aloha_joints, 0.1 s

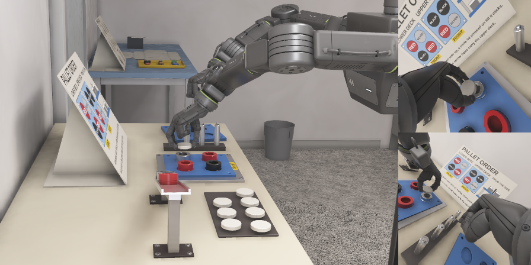R joints 108 70 -123 119 54 -28 56, 522 -222 126, 15 24 -96, 93 30 22, 0, tips 18 37 67, 14 40 105, 5 37 62, -8 34 56, -19 32 50. L joints 94 8 -113 85 57 -64 93, 575 -42 61, -1 0 -100, -100 -1 1, 34, tips 13 -16 104, 20 -62 106, 5 -62 105, -9 -35 47, -18 -35 43. Torso joints 724. Camera 706 1355 476, -12 -96 -26, -99 11 3
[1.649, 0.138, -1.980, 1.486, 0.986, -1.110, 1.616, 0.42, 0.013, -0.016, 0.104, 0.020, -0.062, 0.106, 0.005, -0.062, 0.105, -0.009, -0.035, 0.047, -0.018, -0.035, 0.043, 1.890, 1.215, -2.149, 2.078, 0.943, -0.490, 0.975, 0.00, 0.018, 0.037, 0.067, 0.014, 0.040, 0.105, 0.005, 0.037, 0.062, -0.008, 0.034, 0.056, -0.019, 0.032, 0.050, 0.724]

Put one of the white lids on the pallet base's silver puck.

[1.633, 0.111, -1.979, 1.450, 0.975, -1.102, 1.617, 0.23, 0.014, -0.030, 0.101, 0.019, -0.054, 0.104, 0.005, -0.056, 0.103, -0.009, -0.035, 0.047, -0.018, -0.035, 0.043, 1.890, 1.214, -2.149, 2.079, 0.943, -0.490, 0.976, 0.00, 0.017, 0.037, 0.067, 0.014, 0.040, 0.104, 0.005, 0.037, 0.062, -0.008, 0.034, 0.056, -0.019, 0.032, 0.051, 0.724]
